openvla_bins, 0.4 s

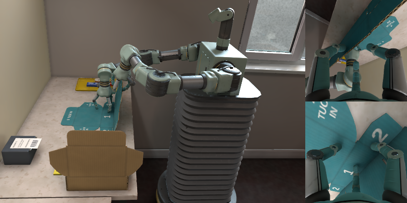R -293 37 1694, -7 89 46, 99 2 11, 80, tips 0 -48 147, 42 24 147, -41 23 147. L -192 -74 1490, -34 67 65, -34 56 -76, 58, tips 0 38 147, 30 -19 146, -33 -19 147. Base. Camera 1627, 8 -89 -46

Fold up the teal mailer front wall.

128 128 128 128 128 128 142 128 128 128 128 128 128 127 129 128 182 158 148 125 113 115 106 128 128 128 129 128 128 128 128 128 128 128 128
